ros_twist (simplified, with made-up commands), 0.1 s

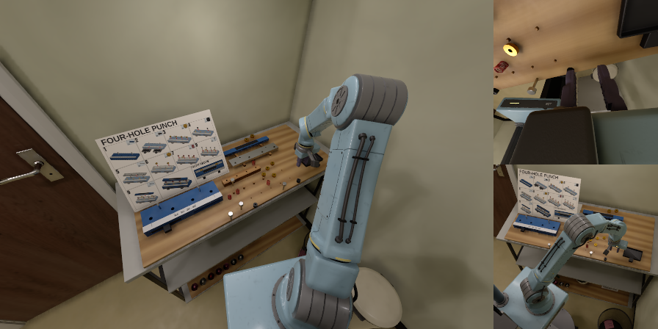R 524 -180 84, -1 0 -100, 26 -97 0, 30. Head -12 45. Camera 20 168 642, 69 -14 -71, -20 -98 0

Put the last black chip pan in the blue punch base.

twist: {linear: {x: 0.061, y: -0.225, z: -0.018}, angular: {x: 0.00, y: -0.03, z: -0.03}}
gripper: {position: 0.030}
head: {pan: 0.00, tilt: 0.00}
